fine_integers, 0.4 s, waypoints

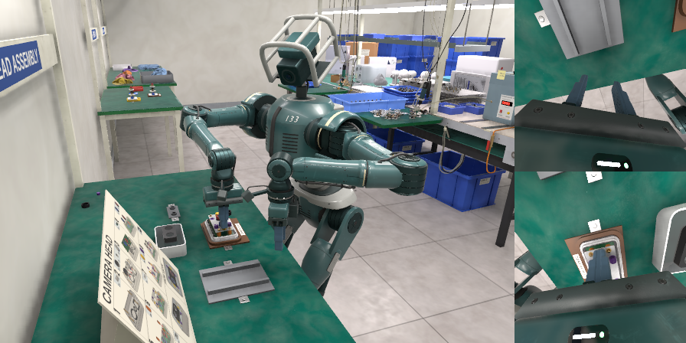R 419 100 864, 0 0 -100, 95 -32 0, 0. L 377 318 896, -1 1 -100, -73 -69 0, 45. Base. Camera 951 1004 1434, -55 -75 -36, -81 59 0
41860,9976,86396,25529,18273,-10,0,37686,31813,89642,-28779,12357,167,4490,0,0,0

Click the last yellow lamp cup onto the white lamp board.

41788,8924,87828,23857,20396,-74,4000,37820,31866,89636,-28790,12360,181,4490,-1,2,0
